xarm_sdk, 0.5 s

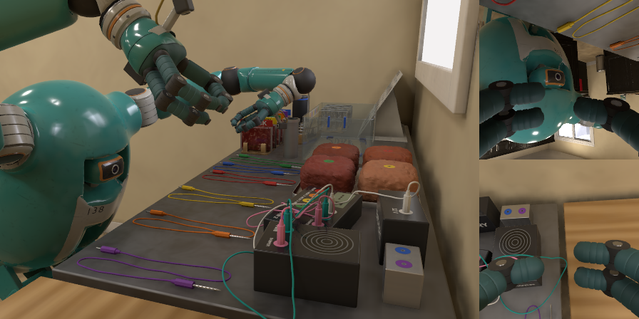R 611 -339 277, 76 1 -65, 1 -100 -1, 22, tips 0 -20 130, 12 19 131, -12 19 131. L 423 199 150, -64 -57 -52, 63 -78 8, 22, tips 0 20 130, 12 -19 131, -12 -19 131. Base. Camera 803 -780 346, -34 90 -26, 94 35 -1
right.set_servo_cartesian([610.9, -339.3, 276.5, -179.4, -49.1, -0.1])
right.set_gripper_position(150)
right.move_thumb(0.0, -20.2, 129.5)
right.move_index(11.5, 19.2, 130.8)
right.move_middle(-11.5, 19.1, 130.8)
left.set_servo_cartesian([423.1, 199.3, 149.7, 170.9, 58.2, 31.2])
left.set_gripper_position(147)
left.move_thumb(0.0, 20.0, 129.6)
left.move_index(11.5, -18.8, 130.8)
left.move_middle(-11.5, -19.2, 130.8)
base.move(0.0, 0.0, 0.0)

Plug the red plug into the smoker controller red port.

right.set_servo_cartesian([610.8, -339.5, 276.2, -179.4, -49.1, -0.1])
right.set_gripper_position(149)
right.move_index(11.5, 19.1, 130.9)
right.move_middle(-11.5, 18.8, 130.7)
left.set_servo_cartesian([388.0, 225.7, 113.5, 170.4, 30.6, 13.1])
left.set_gripper_position(150)
left.move_thumb(0.0, 19.9, 129.6)
left.move_index(11.5, -18.7, 130.8)
left.move_middle(-11.5, -19.3, 130.9)
base.move(-0.2, 0.1, 0.0)
